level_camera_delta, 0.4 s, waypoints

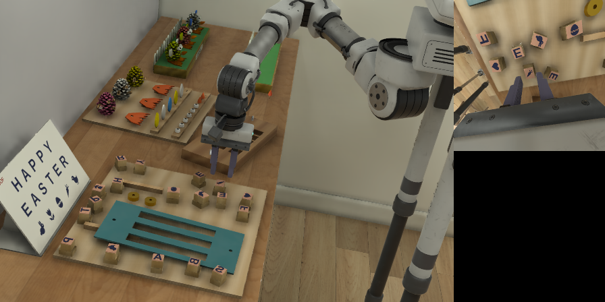R 90 785 1345, 0 100 1, -99 0 15, 30. Base. Camera 1661, 6 48 88, 99 -13 0

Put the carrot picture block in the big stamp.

R500536500500500500500 B500500500
